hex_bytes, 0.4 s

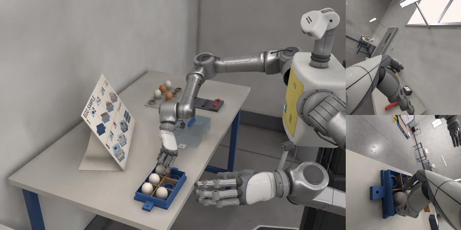R -35 886 1169, -40 90 -19, 37 -4 -93, 28, tips 14 20 134, 17 80 136, 7 48 68, -11 47 60. L 100 563 695, -85 26 46, 52 27 81, 104, tips 9 10 133, 25 -112 135, 7 -113 135, -11 -113 131. Base. Camera 936, 0 48 88, 100 -1 0

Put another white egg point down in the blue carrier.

7C5804783800800800B6A8008008007F37FF8007F37F68698017E885F800800800800800800000800800800800800800800800800800800800800800800
